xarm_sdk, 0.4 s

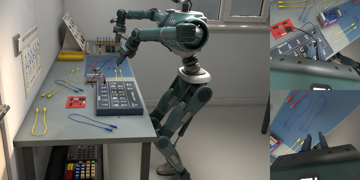R 384 -429 186, 13 -9 -99, -57 -82 0, 26. L 438 165 196, 42 -42 -80, -71 -71 0, 10. Base. Camera 615 1692 628, -16 -92 -36, -99 16 4
right.set_servo_cartesian([384.2, -429.3, 185.7, 179.8, -9.0, -34.8])
right.set_gripper_position(198)
left.set_servo_cartesian([438.1, 165.2, 195.6, 179.9, -36.6, -44.8])
left.set_gripper_position(75)
base.move(0.0, 0.0, 0.0)

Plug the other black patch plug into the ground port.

right.set_servo_cartesian([384.2, -429.7, 185.4, 179.9, -9.0, -34.8])
left.set_servo_cartesian([438.1, 164.6, 195.7, 179.9, -36.6, -44.8])
left.set_gripper_position(2)
base.move(-3.2, -46.1, 5.4)
